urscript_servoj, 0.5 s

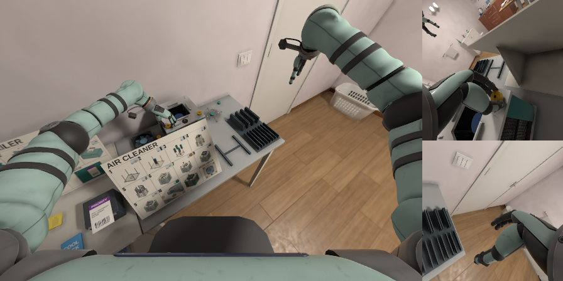R joints 75 54 -49 73 86 -110 96, 620 -322 406, -4 0 -100, 84 -54 -3, 69, tips 12 -2 104, 18 80 105, 3 80 105. L joints 63 39 -58 47 137 -87 -59, 561 207 190, 0 -1 -100, 3 100 -1, 18, tips 13 -24 104, 18 -55 105, 3 -53 105. Torso joints 385. Base. Head 0 52. Camera 80 0 705, 61 0 -80, 0 -100 0
servoj([1.3005, 0.9353, -0.8510, 1.2784, 1.4953, -1.9217, 1.6740]) # right
rq_move(38) # right
set_thumb([0.012, -0.002, 0.104]) # right
set_index([0.018, 0.080, 0.105]) # right
set_middle([0.003, 0.080, 0.105]) # right
servoj([1.0944, 0.6879, -1.0116, 0.8178, 2.3966, -1.5211, -1.0219]) # left
rq_move(198) # left
set_thumb([0.013, -0.024, 0.104]) # left
set_index([0.018, -0.055, 0.105]) # left
set_middle([0.003, -0.053, 0.105]) # left
set_torso([0.385])
set_base([0.000, 0.000, 0.0000])
set_head([-0.0008, 0.8994])

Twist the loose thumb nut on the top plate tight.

servoj([1.3010, 0.9336, -0.8512, 1.2750, 1.4940, -1.9202, 1.6718]) # right
servoj([1.0987, 0.6835, -1.0171, 0.8133, 2.3896, -1.5216, -1.0161]) # left
rq_move(166) # left
set_thumb([0.014, -0.017, 0.104]) # left
set_index([0.018, -0.061, 0.105]) # left
set_middle([0.003, -0.059, 0.105]) # left
set_head([-0.0012, 0.8975])
